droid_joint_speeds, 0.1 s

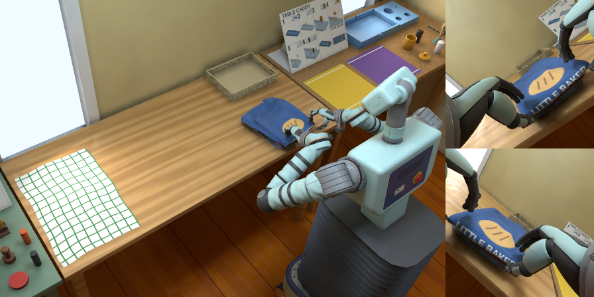R joints 32 31 -35 141 37 -108 90, 443 -84 90, 32 22 -92, 94 7 34, 35, tips 12 16 105, 18 63 105, 3 63 105. L joints 41 27 -48 139 39 -130 116, 430 52 89, 34 -17 -92, -94 -7 -34, 35, tips 13 -15 105, 18 -63 105, 4 -63 105. Torso joints 189. Base. Camera -445 1174 1491, 52 -44 -73, -60 -80 6

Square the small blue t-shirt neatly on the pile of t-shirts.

[0.27, -0.27, 0.39, -0.07, 0.95, -0.82, 0.21, 0.57, 0.000, 0.000, 0.000, 0.000, 0.000, 0.000, 0.000, 0.000, 0.000, 0.02, -0.41, 0.57, -0.06, 0.75, -0.62, -0.09, 0.57, 0.000, 0.000, 0.000, 0.000, 0.000, 0.000, 0.000, 0.000, 0.000, 0.004, 0.000, 0.000, 0.00]
